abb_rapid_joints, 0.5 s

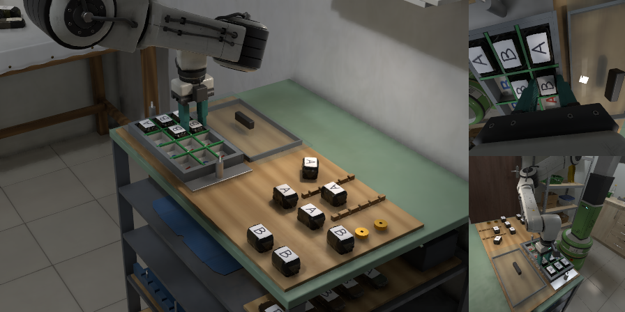R joints -6 67 -99 67 -108 74 -18, 705 381 55, 0 0 -100, 100 10 0, 39. Torso joints 494. Base. Camera 73 -993 871, 41 75 -52, 88 -47 1
MoveAbsJ [-5.9,67.1,-99.0,66.7,-108.3,73.6,-18.4], vmax, fine, tool0;
g_MoveTo 39.4;
Set_torso [493.9];
Set_base [0.0,0.0,0.0];

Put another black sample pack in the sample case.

MoveAbsJ [-0.1,70.2,-98.9,76.8,-107.7,77.5,-7.4], vmax, fine, tool0;
g_MoveTo 49.4;
